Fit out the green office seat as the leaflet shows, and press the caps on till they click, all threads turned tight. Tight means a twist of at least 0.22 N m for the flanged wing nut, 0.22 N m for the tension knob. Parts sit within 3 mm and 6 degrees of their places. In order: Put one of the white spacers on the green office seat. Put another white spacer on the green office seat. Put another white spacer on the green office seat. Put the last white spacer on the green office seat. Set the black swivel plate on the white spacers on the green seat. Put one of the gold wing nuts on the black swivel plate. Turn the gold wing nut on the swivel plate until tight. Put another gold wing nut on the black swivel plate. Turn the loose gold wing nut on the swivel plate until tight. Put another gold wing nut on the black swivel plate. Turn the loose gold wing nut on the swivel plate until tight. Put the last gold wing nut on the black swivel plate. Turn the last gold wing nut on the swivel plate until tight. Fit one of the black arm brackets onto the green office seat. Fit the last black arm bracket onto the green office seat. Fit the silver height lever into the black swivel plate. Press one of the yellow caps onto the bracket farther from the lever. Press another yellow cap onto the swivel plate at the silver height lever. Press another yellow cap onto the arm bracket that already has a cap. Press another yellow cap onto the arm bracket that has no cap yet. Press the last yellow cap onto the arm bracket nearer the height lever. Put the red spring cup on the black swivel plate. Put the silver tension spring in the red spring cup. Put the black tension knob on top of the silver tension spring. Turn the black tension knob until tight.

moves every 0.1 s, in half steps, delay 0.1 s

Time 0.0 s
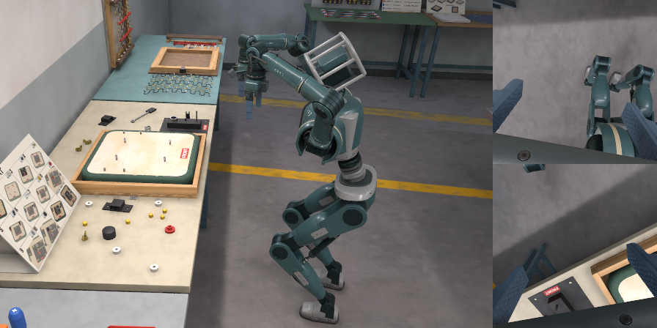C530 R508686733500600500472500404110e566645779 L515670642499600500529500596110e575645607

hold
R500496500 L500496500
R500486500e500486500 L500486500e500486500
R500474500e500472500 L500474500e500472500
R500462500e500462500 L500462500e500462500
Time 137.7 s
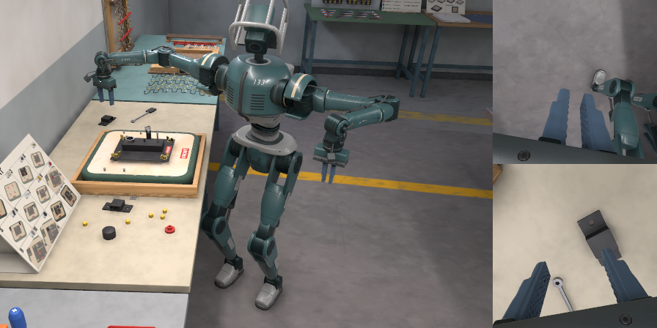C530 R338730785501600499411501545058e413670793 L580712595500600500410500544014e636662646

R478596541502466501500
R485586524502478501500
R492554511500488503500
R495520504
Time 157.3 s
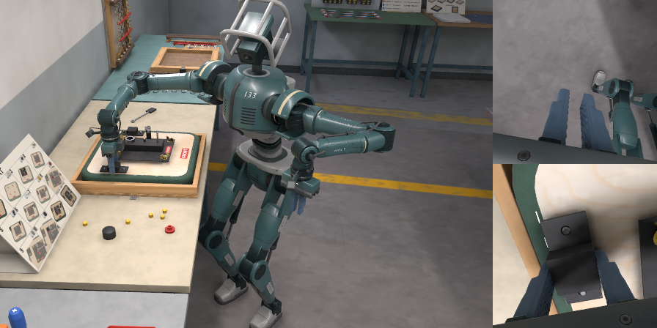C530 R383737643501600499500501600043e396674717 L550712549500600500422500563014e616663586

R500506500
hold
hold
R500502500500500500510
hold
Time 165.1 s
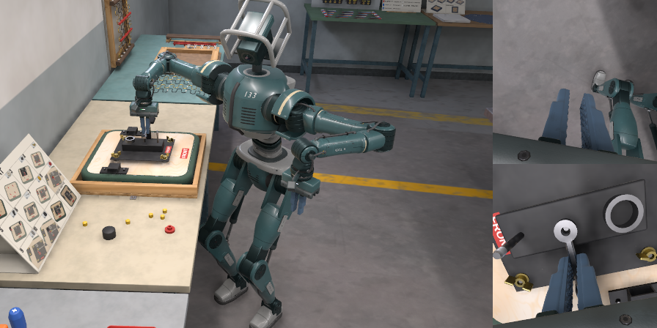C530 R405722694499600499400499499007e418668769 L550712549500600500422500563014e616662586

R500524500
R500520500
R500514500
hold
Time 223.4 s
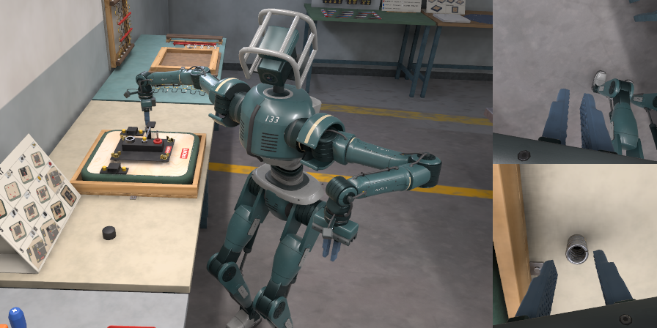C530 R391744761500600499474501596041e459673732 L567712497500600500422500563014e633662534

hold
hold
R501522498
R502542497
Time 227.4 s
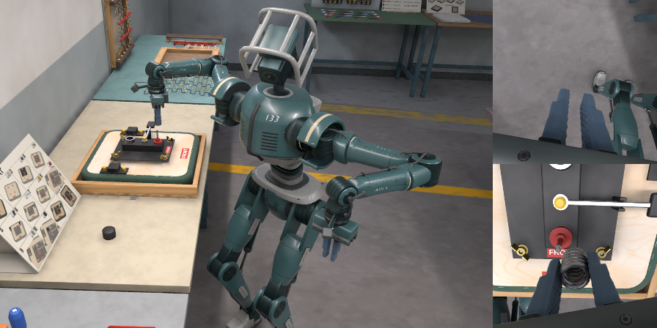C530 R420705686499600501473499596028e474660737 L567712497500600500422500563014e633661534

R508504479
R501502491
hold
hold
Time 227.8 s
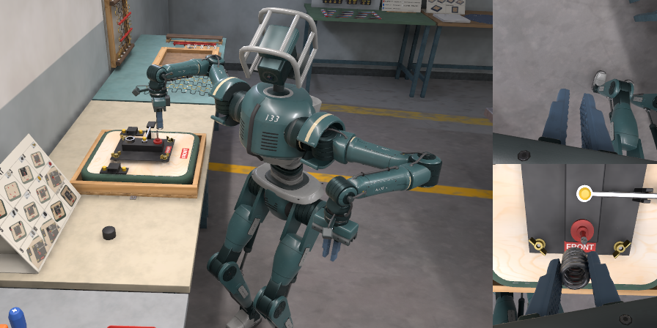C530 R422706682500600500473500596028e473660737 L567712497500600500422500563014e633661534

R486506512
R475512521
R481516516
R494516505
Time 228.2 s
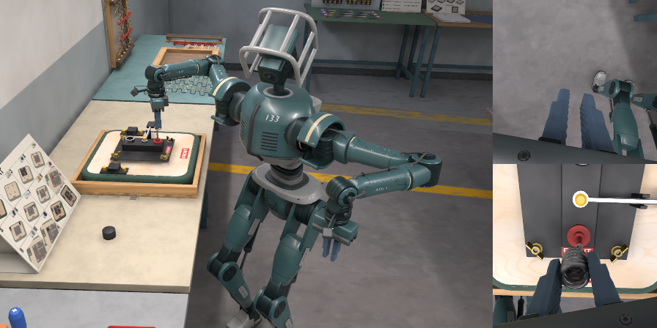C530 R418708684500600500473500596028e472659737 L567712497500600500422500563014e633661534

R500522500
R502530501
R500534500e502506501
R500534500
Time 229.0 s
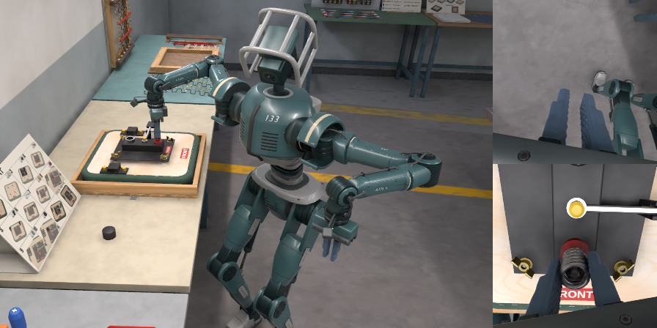C530 R418720685500600500473500596028e473660737 L567712497500600500422500563014e633661534

R500506500
hold
hold
R500500500500500500510
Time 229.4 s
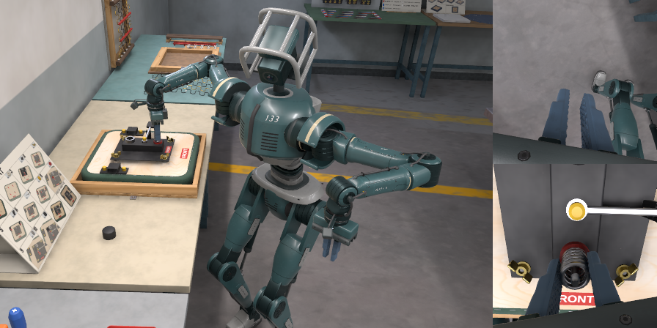C530 R418722685500600500473500596028e473660737 L567712497500600500422500563014e633661534

hold
hold
hold
R500490500
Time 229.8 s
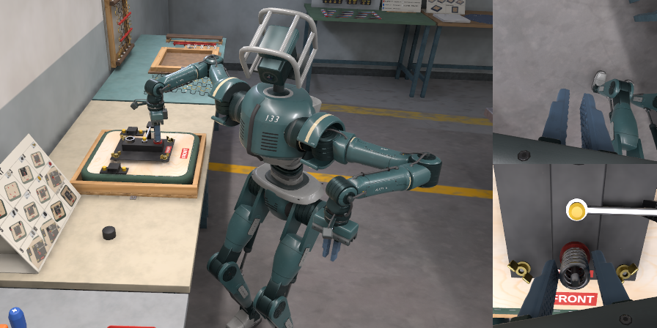C530 R418722685500600500473500596038e473660737 L567712497500600500422500563014e633661534

R500474500
R500458500
R501448498e500504500
R497450480500500500518e479508495
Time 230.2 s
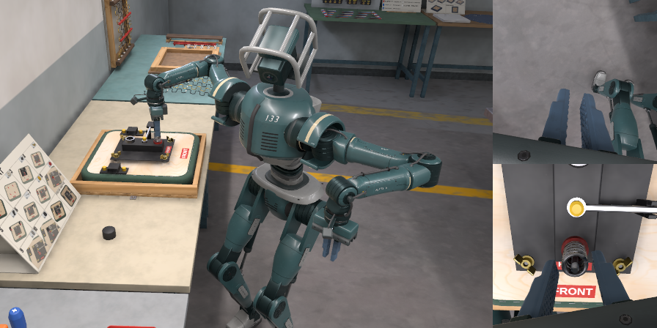C530 R418713685500600500473500596038e473660737 L567712497500600500422500563014e633662534

R489460446e443506484
R482474408500498500500e406506467
R476488385501496498500
R476496375500496497500
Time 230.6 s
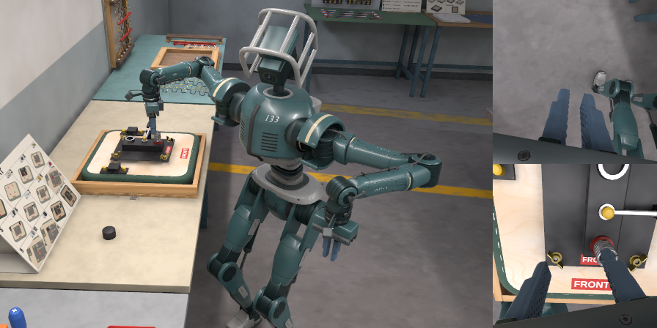C530 R415707671499600500472500596056e462661733 L567712497500600500422500563014e633662534

R476500372498496499500
R477502371499494502500
R475502369499494502500
R475500369500494500500e406522387
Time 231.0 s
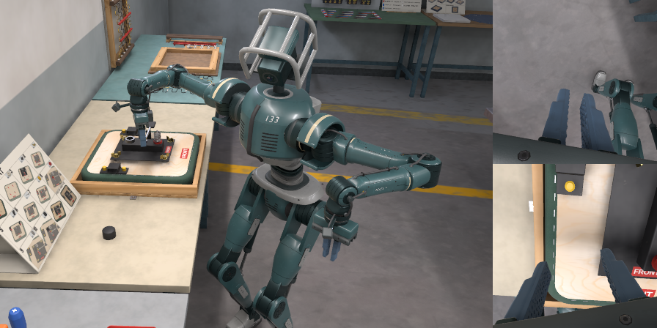C530 R410707643500600500469500595056e436665717 L567712497500600500422500563014e633662534

R474500371500494500500
R476500372499494502500
R477502371497494500500
R475502369497494500500e463506376
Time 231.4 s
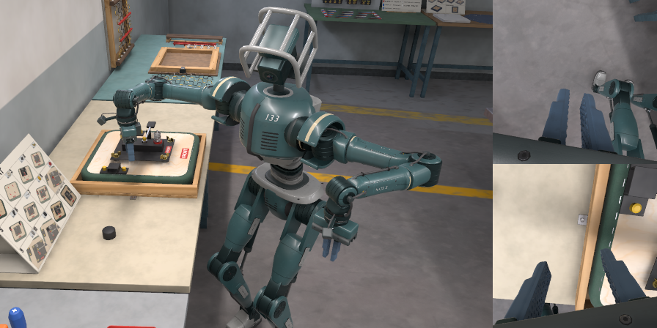C530 R405707612501600500464500593056e416671684 L567712497500600500422500563014e633661534

R474502371499494502500
R475508374499494502500
R475526377499494502500
R477552388499494502500
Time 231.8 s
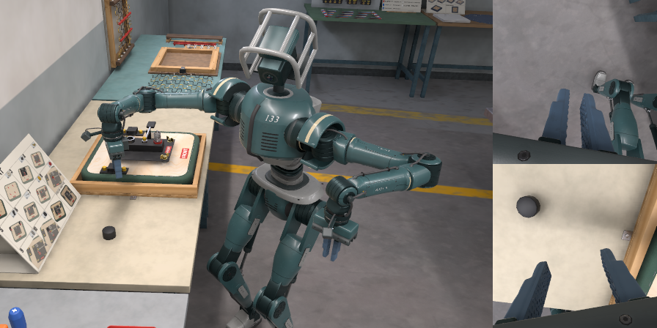C530 R400708588501600500461500592056e413671663 L567712497500600500422500563014e633662534

R480580407
R484604432499496502500
R488620455499496502500
R490618469499496502500
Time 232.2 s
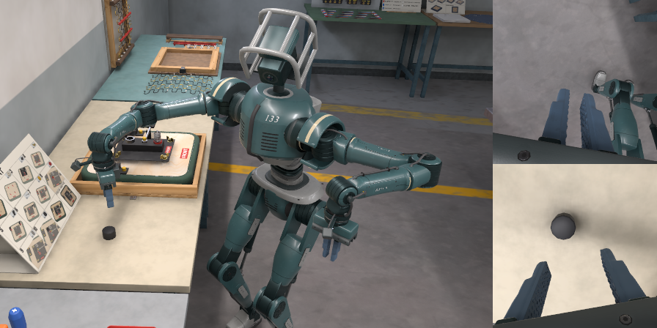C530 R397730568501600500458500591056e416679641 L567712497500600500422500563014e633662534

R491604479
R494574488
R495536497
R497508500
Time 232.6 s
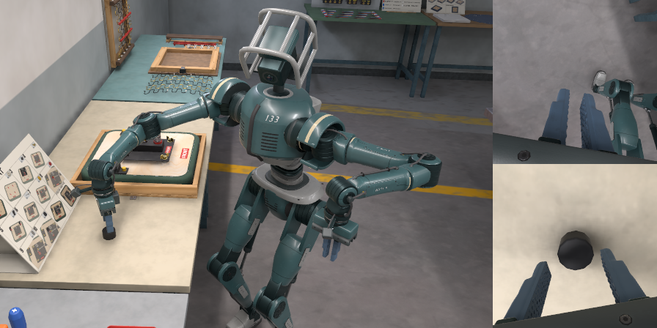C530 R396745565501600500457500590056e419685636 L567712497500600500422500563014e633662534

hold
hold
R499520502499498502500
R497536500499496502500
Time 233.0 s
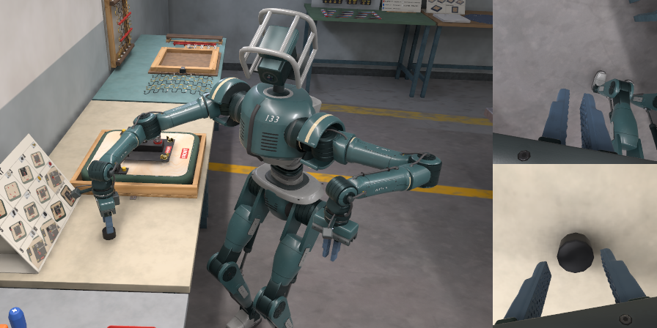C530 R396746565500600500457500590056e419685636 L567712497500600500422500563014e633662534

R499540502
R500530500
R500518500
hold
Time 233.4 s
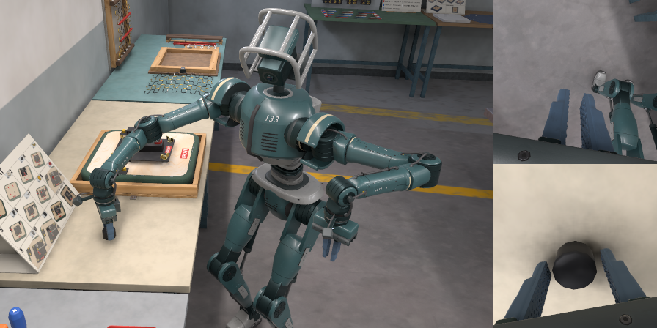C530 R396754565500600500456500590056e420689636 L567712497500600500422500563014e633662534

hold
R499500502500500500477
hold
R500500500
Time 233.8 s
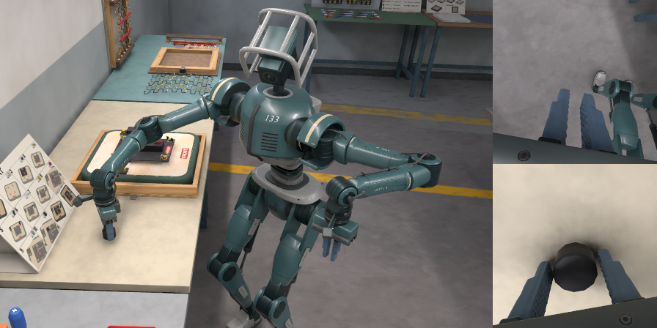C530 R396754565500600499455500590046e420689636 L567712497500600500422500563014e633662534

hold
hold
hold
R501468506
R502434514500498500500
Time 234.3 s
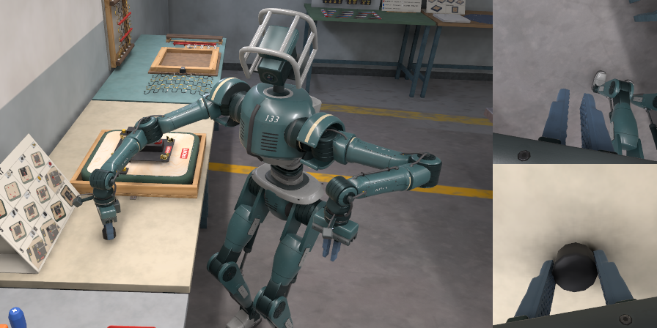C530 R396753565500600500455500590042e420689636 L567712497500600500422500563014e633662534

R504400522498496499500
R508386530498494499500
R509380546500494500500
R515388565501492498500
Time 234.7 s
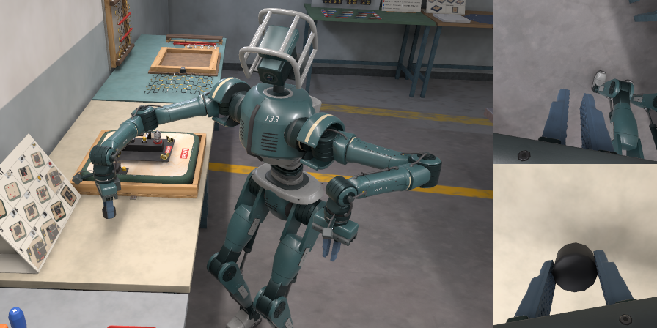C530 R397732570499600498452501588042e416681643 L567712497500600500422500563014e633662534

R519410590501492498500
R524436611501490498500
R528462623501490498500
R529478631501490498500
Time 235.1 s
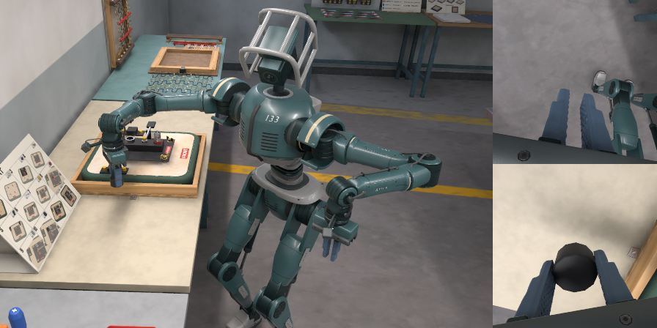C530 R401714591499600498447501585042e413674662 L567712497500600500422500563014e633662534

R530488634501490498500
R531490632501488498500
R529490631501488498500
R529490631501490498500
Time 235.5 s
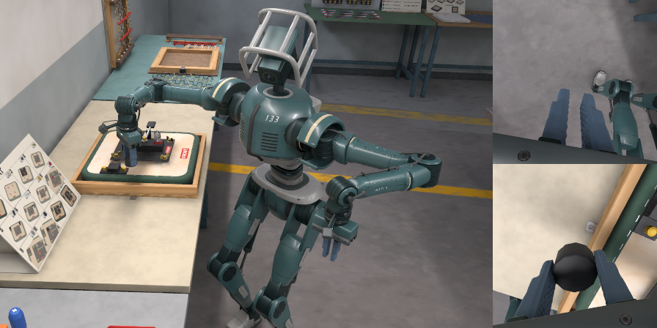C530 R407711619499600498440501580042e418672690 L567712497500600500422500563014e633662534

R529490631501490498500
R530490634501490498500
R530488634501490498500
R530488634501490498500e622472594
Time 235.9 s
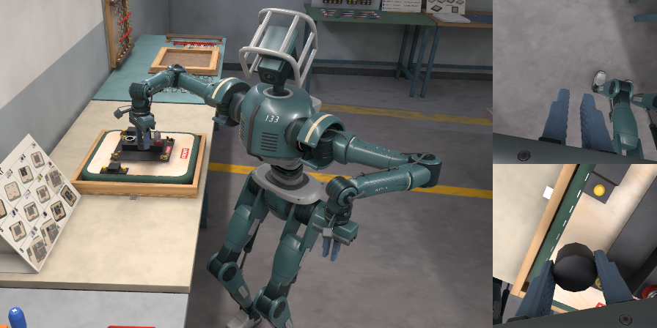C530 R413709647499600498435501576042e435665716 L567712497500600500422500563014e633662534

R529490631501490498500e628484579
R529490629501492498500
R525492616503494500500
R521494598
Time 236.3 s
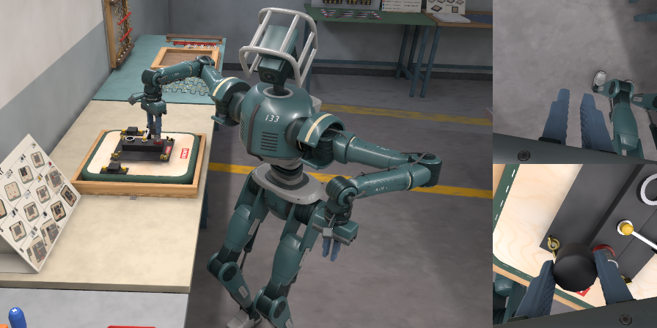C530 R419707675500600498430501571042e463660734 L567712497500600500422500563014e633661534

R514500569501498498500
R509506543500498500500
R503504520
hold
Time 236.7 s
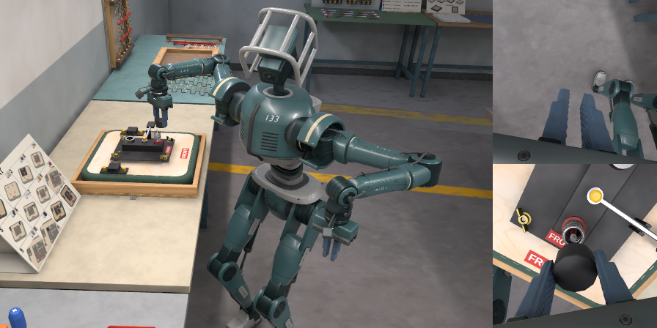C530 R422707688500600498429501570042e479659738 L567712497500600500422500563014e633661534

R500500500
hold
R497502498
R485506487501500498500e472502495
R474514474504500498500e450504491
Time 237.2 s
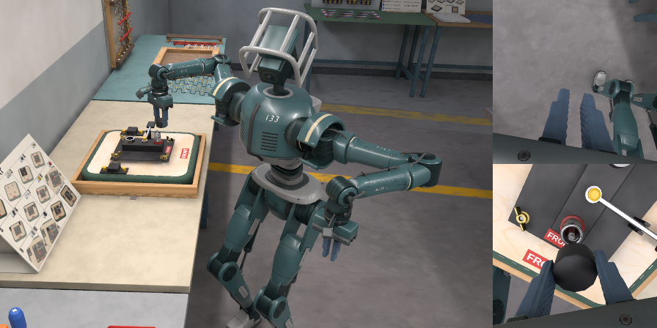C530 R422708688500600499429501570042e479659738 L567712497500600500422500563014e633661534

R480516480
R490514493
R500514500
R500512500500508500500
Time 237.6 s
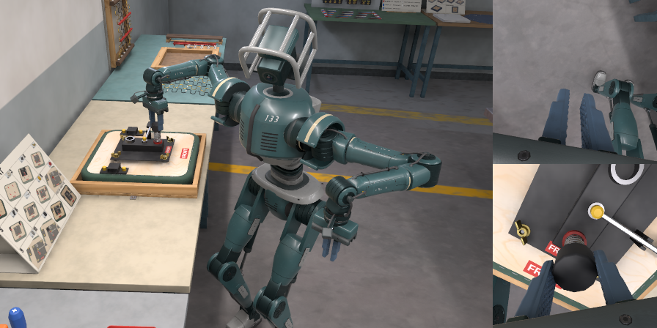C530 R418711685501600500429500570042e472659737 L567712497500600500422500563014e633661534

R500508500500546500500
R502504501500588500500e503494500
R502504501500608500500
R502504501500606500500e503494500
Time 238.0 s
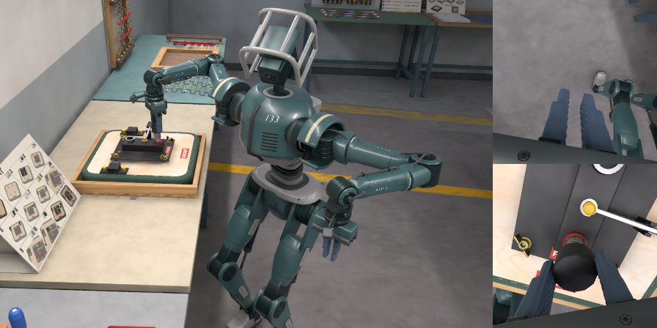C530 R418712685501600500455500589042e473658736 L567712497500600500422500563014e633662534

R502504501500568500500
R502504501500526500500
hold
hold
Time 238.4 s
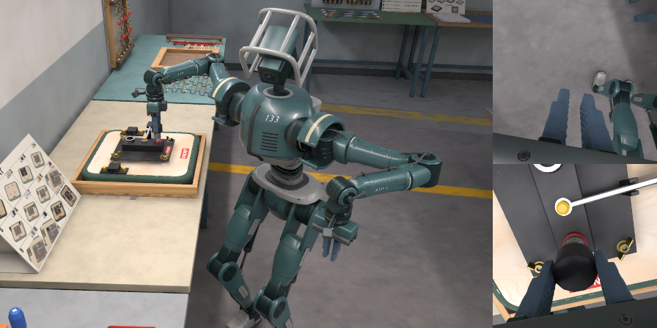C530 R418712685500600500504500600042e473657736 L567712497500600500422500563014e633661534

R500500500
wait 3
R500500500500500500511
hold
hold
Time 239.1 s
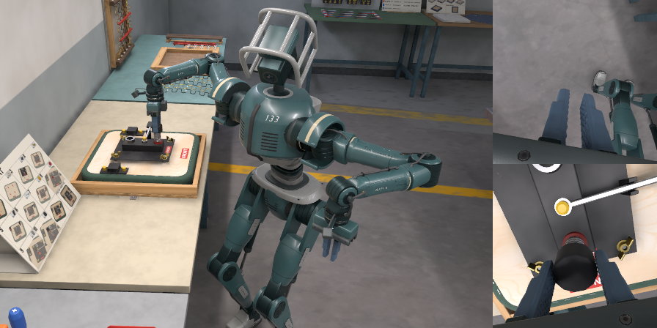C530 R418712685500600500504500600048e473657736 L567712497500600500422500563014e633661534

hold
R500498500
R500478500
R502456501
R501462508
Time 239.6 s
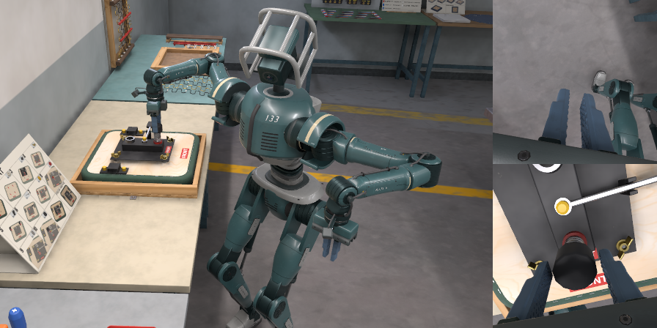C530 R418710685500600500504500600053e473657736 L567712497500600500422500563014e633661534

R502488518
R488508516
R474514509
R467512518
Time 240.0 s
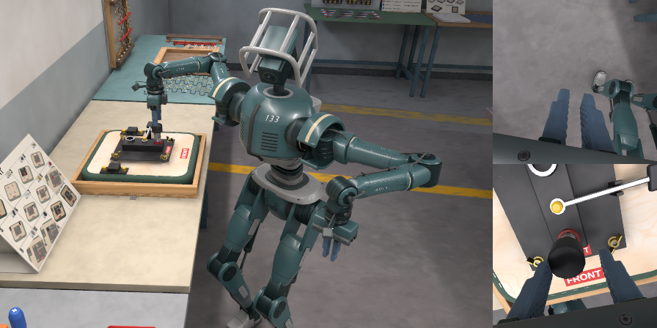C530 R418706687500600499504501600053e474657737 L567712497500600500422500563014e633661534

R471510538e496508499
R490510552e519504504
R519510553e544496507
R545508537e556498508
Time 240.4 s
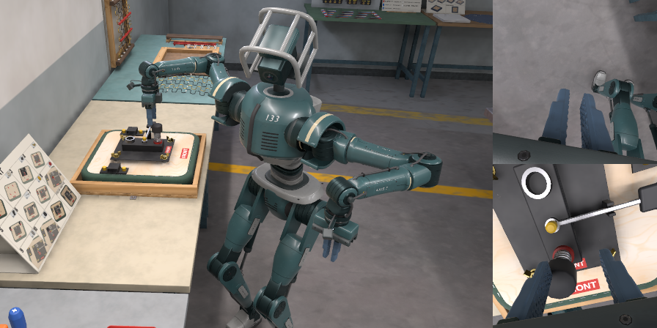C530 R412706694500600498504502600054e477657737 L567712497500600500422500563014e633662534

R566508515
R562510485
R546508464
R517510448
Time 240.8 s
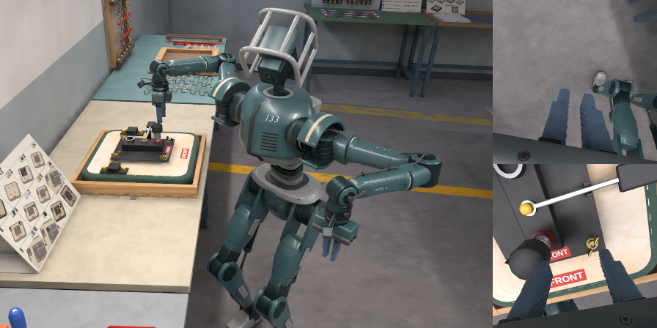C530 R422706697499600499505501600052e486657738 L567712497500600500422500563014e633662534

R487510446
R456510466e431502490
R437510489e432508488
R443510518
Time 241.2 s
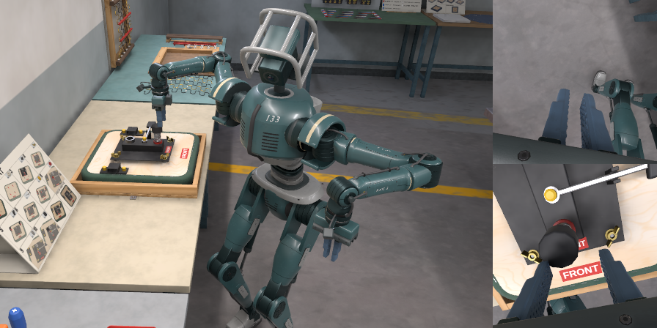C530 R419707687500600499504501600053e474657737 L568712497500600500422500563014e633661534

R461510538
R490508552
R518510554
R545508537
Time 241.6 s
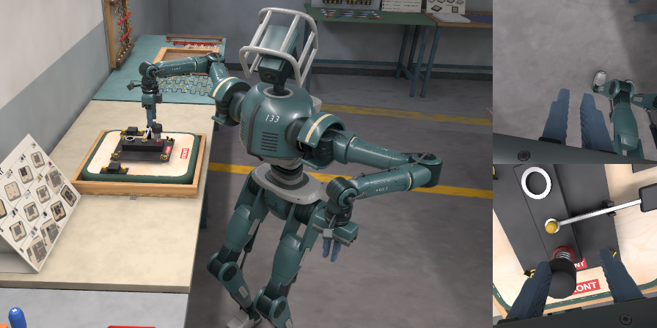C530 R412707693500600498504502600053e474657737 L567712497500600500422500563014e633661534

R566508515
R562510485e539502503
R544508463e507506500
R517510448
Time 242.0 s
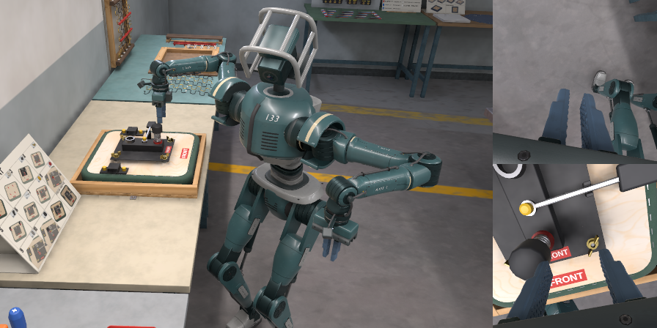C530 R423707696499600499505501600052e486657738 L568712497500600500422500563014e633661534

R488510447
R456510466
R435510488
R441510517
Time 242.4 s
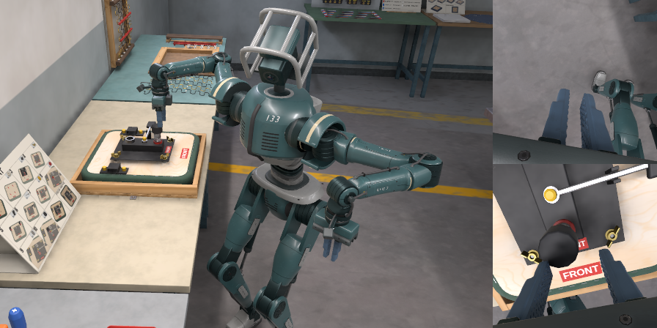C530 R421707688500600499504501600053e478657737 L568712497500600500422500563014e633661534

R459508540
R489508553
R519510553e543502509
R546508535e553506508
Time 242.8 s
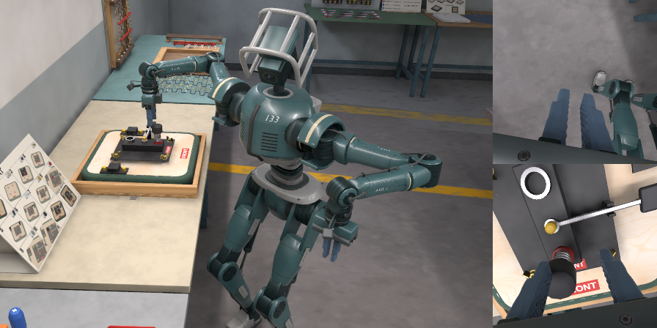C530 R412707693500600498504502600053e474656737 L567712497500600500422500563014e633661534

R567508513
R564510486
R546510464
R516510450
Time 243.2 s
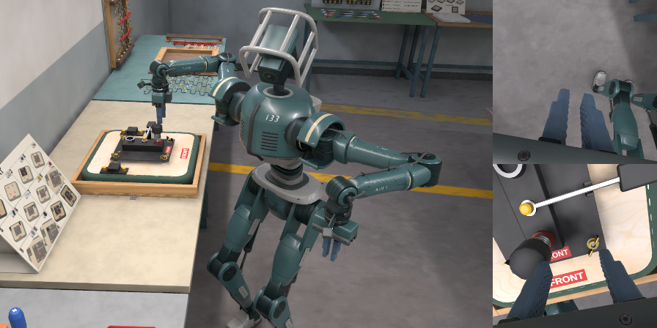C530 R422707697499600499505501600052e486657738 L567712497500600500422500563014e633661534

R487510449
R457510467
R437510489
R441510517e457508491
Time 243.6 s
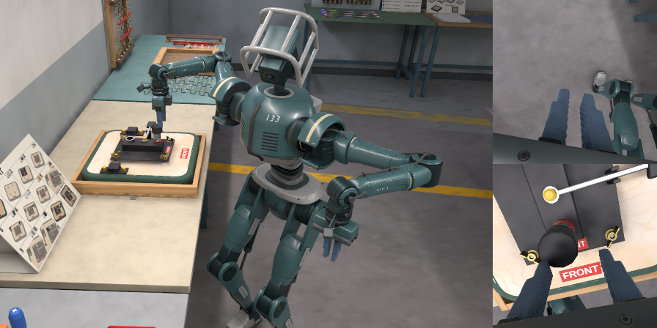C530 R421707688500600499504501600053e478656737 L568712497500600500422500563014e633661534

R459510537
R488510551
R518510554
R545508537
